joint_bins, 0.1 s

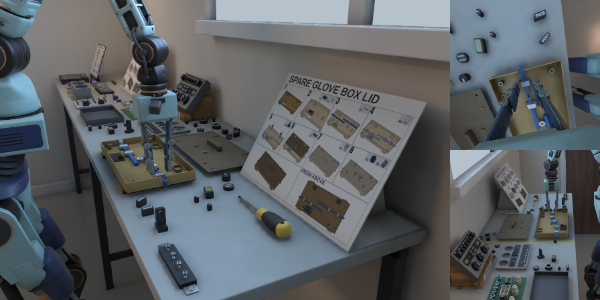R joints 22 27 -10 129 11 25 49, 347 -191 56, 0 0 -100, -100 1 0, 32. Torso joints 418. Base. Camera 87 -1110 422, 41 85 -33, 90 -44 -1

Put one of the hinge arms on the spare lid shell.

130 123 126 126 126 135 126 59 128 128 128 128
